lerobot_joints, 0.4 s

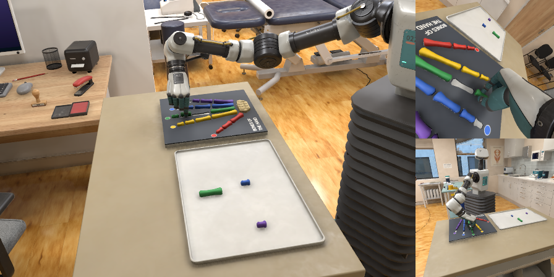R joints 48 54 53 77 -100 -78, 470 -574 833, 0 0 -100, 55 83 0, 0, tips 17 36 124, 16 57 126, 7 45 63, -10 43 56, -22 42 51. Torso joints 251. Base. Camera 1148 429 1458, -52 -68 -52, -77 63 -6
{"j1.pos": 47.7, "j2.pos": 54.4, "j3.pos": 53.4, "j4.pos": 76.7, "j5.pos": -99.8, "j6.pos": -78.3, "grip.pos": 0, "thumb_x.pos": 16.8, "thumb_y.pos": 35.6, "thumb_z.pos": 124.3, "index_x.pos": 16.2, "index_y.pos": 56.6, "index_z.pos": 125.6, "middle_x.pos": 6.7, "middle_y.pos": 44.6, "middle_z.pos": 63.3, "ring_x.pos": -10.0, "ring_y.pos": 42.6, "ring_z.pos": 55.9, "little_x.pos": -22.0, "little_y.pos": 42.4, "little_z.pos": 50.9, "t1.pos": 251.1, "forward.pos": 0.0, "left.pos": 0.0, "turn_left.pos": 0.0}

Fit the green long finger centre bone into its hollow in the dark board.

{"j1.pos": 52.1, "j2.pos": 52.6, "j3.pos": 48.6, "j4.pos": 73.0, "j5.pos": -102.7, "j6.pos": -83.8, "grip.pos": 0, "thumb_x.pos": 16.8, "thumb_y.pos": 46.6, "thumb_z.pos": 121.3, "index_x.pos": 18.0, "index_y.pos": 45.3, "index_z.pos": 121.7, "middle_x.pos": 6.7, "middle_y.pos": 44.6, "middle_z.pos": 63.1, "ring_x.pos": -10.5, "ring_y.pos": 42.1, "ring_z.pos": 56.5, "little_x.pos": -21.5, "little_y.pos": 41.9, "little_z.pos": 51.1, "t1.pos": 251.0, "forward.pos": 0.0, "left.pos": 0.0, "turn_left.pos": 0.0}
